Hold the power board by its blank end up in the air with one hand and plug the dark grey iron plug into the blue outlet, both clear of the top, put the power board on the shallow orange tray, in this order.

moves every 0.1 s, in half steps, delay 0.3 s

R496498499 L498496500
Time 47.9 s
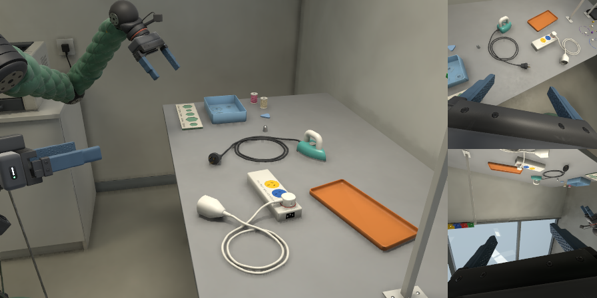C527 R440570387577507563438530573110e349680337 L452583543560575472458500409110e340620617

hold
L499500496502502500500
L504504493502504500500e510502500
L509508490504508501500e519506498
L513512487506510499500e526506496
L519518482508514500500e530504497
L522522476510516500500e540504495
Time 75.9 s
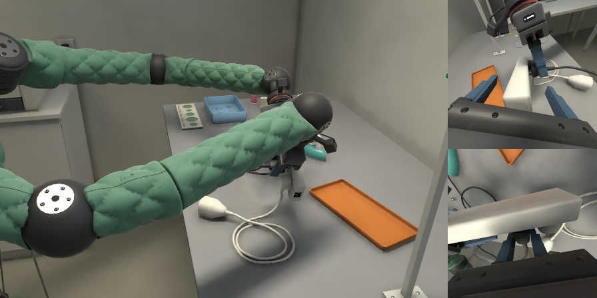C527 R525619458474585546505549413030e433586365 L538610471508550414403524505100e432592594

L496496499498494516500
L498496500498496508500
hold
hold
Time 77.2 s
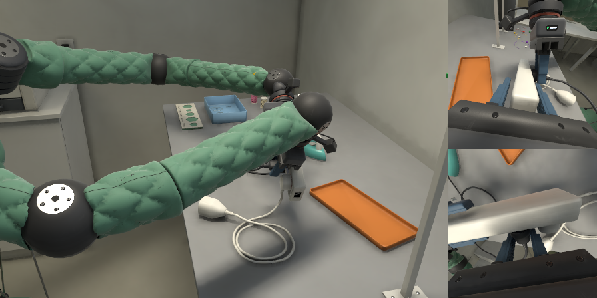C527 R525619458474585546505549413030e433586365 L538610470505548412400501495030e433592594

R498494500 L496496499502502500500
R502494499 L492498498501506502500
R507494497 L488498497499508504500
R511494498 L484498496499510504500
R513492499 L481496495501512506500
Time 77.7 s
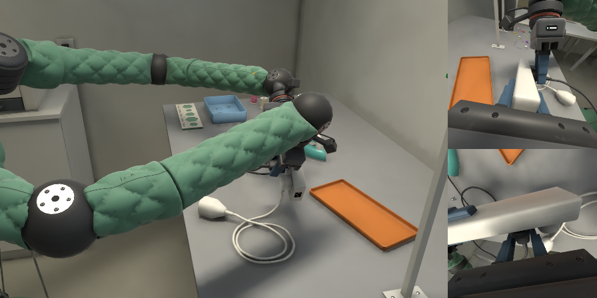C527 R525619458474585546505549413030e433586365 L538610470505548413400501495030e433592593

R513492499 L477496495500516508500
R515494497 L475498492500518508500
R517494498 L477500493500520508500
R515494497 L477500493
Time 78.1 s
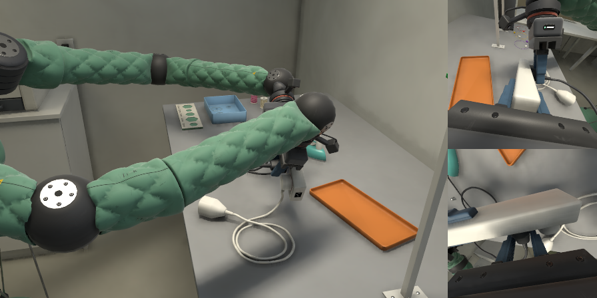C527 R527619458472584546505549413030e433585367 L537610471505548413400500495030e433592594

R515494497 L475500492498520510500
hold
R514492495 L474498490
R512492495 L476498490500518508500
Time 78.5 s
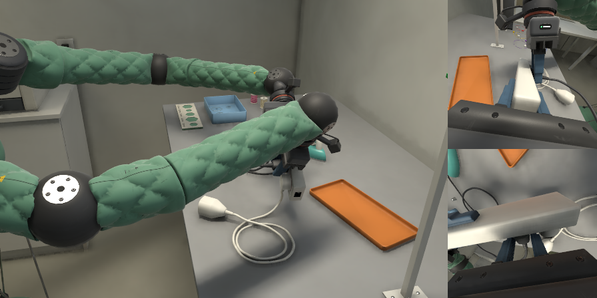C527 R528619459472584546506549413030e433584369 L537610471504548413400500496030e433592593

R510492494 L479498491501514506500
R505494495 L485498492499510504500
R503494497 L491498494500506502500
R500494498 L495498497500502500500
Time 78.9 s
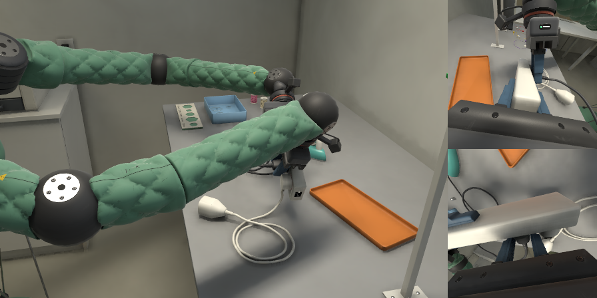C527 R528619458472584546506549413030e433584369 L537610471504548413400500496030e433592593

R497492497 L499496498500498500500
L500496500500496498500
L502496500
R496494499
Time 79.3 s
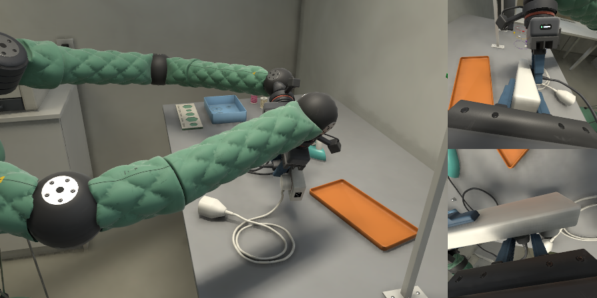C527 R528619458473585546506549413030e433585367 L537610470505548412400501495030e433592593

hold
hold
L496496499500500500500
hold
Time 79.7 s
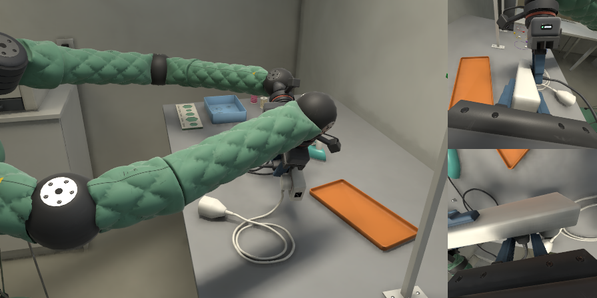C527 R528619458474585546505549413030e433585367 L538610470505548412400501495030e433592593

hold
L498496500
L498496500500500500540
L498496500500500498540
L498496500500500498540
R496494499 L498496500500500500540
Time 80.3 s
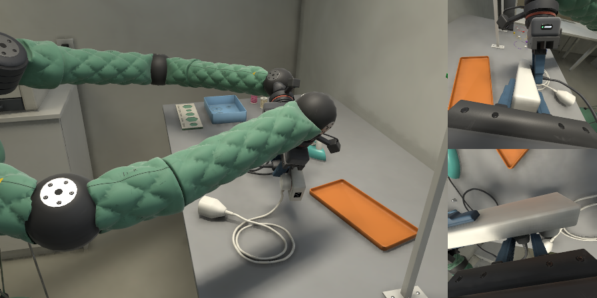C527 R527619458474585546505549413030e433585367 L537610470505548412400501495030e433593593

L496496499500500500532
hold
hold
hold
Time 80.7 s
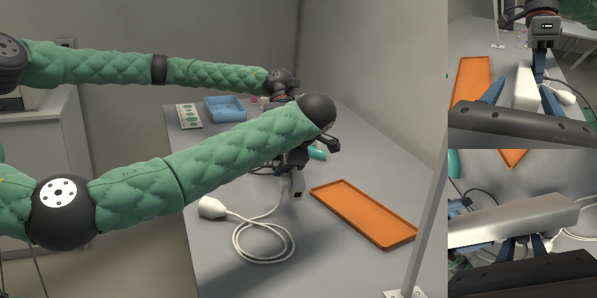C527 R527619458474585546505549413030e433585367 L538610470505548412400501495070e433593593

hold
L500496500501502494500
L500498500502506484500
R498496500498502500500 L500500502504512474500
L500500502504516466500
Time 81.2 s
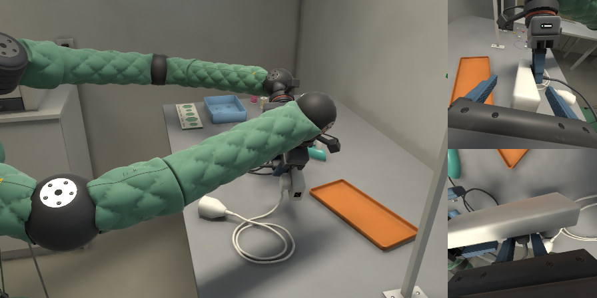C527 R527619458474585546505549413030e433585367 L537610470505548412400502495100e433593593

R498498500499502498500 L500500502503518462500
R500498500499502498500 L500502502504520458500
R500498500498504500500 L501500502505520454500
R498496500498504500500 L501502502505518452500
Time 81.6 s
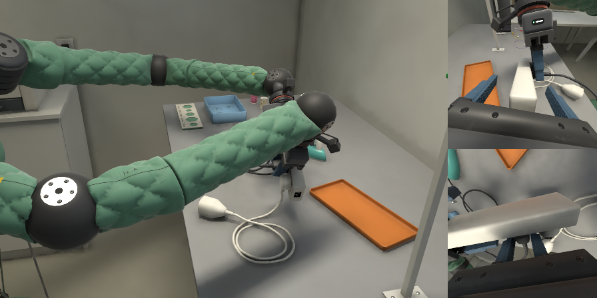C527 R528619458474585545504548412030e433584367 L538611471507549413402522505100e432594594

R499498498498502500500 L501500502508514450500
R499496498498502500500 L501500502509512451500
R500496500499502498500 L501498504509510453500
R500498500497502497500 L503500505509506451500
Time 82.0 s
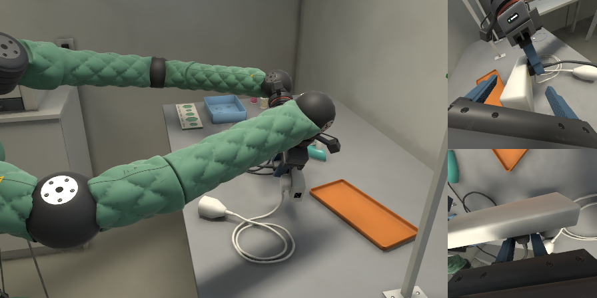C527 R528620458476586544502546411030e433584367 L539612472511549413417552518100e430596594

R498498500496502499500 L501500504509502453500
R498496500498504500500 L503500505509500451500
R500498500 L501498502511498451500
R500498500498502500500 L501498502511496451500
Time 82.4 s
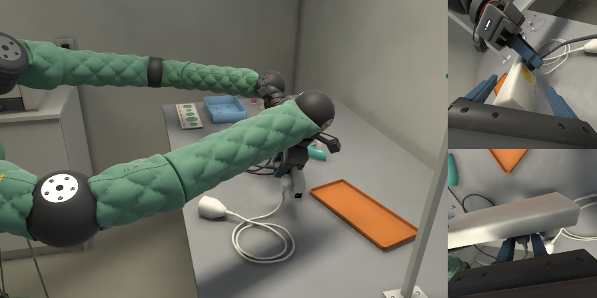C527 R529620459477588542501544410030e433583368 L540613473524548416441576527100e427595598

R498498500496502499500 L503496505509494453500e487496511
R498496500 L503496505509494453500
R499498498499502498500 L501496504508496459500
R500496498 L500498502506496464500
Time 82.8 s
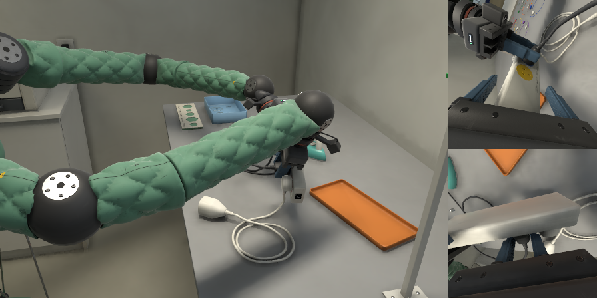C527 R529621459477588541498542409030e434583369 L541613473541543420470590533100e422593602

R500496500499502498500 L500496500505496470500
L500496500505496479500
L498496500503498486500
L496494499
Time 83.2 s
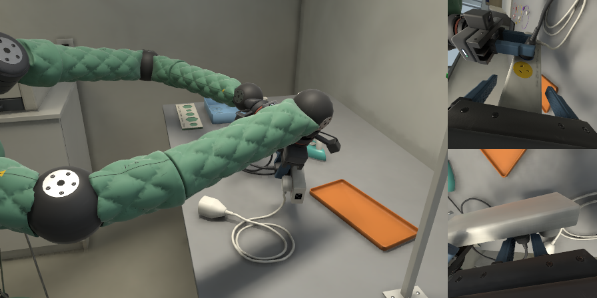C527 R530621459478589540498541409030e434583369 L542613474555533423496593537100e419591604

hold
hold
hold
hold
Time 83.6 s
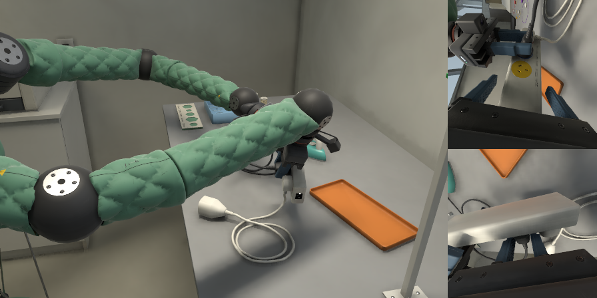C527 R530621459479589540497540408030e434582369 L542613475558530424503592539100e419591605

hold
L495496495
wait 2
L496494499500500500460
L496494499500500500460
L497496497500500500460
